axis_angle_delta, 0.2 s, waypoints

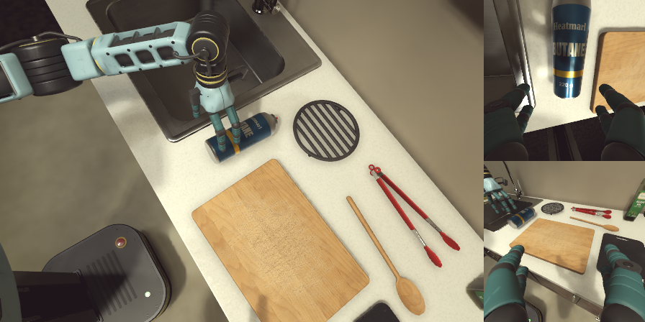R 370 -387 195, 79 39 -48, 43 -90 -3, 112, tips 19 -66 131, 19 66 131, -19 66 131, -19 -66 131. L 568 60 106, -8 -25 -96, 0 -97 26, 99, tips 19 58 131, 19 -58 131, -19 -58 131, -19 58 131. Camera 398 -214 744, 25 25 -93, 84 -54 8

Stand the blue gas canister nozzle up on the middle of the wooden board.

right position: 0.0 0.0 0.0; rotation: -0.50 -0.83 -0.25 0.1
left position: 3.1 -0.5 0.3; rotation: -0.04 -0.99 -0.16 3.1; gripper: 10.0; thumb: 0.0 0.0 0.0; index: 0.0 0.0 0.0; middle: 0.0 0.0 0.0; ring: 0.0 0.0 0.0
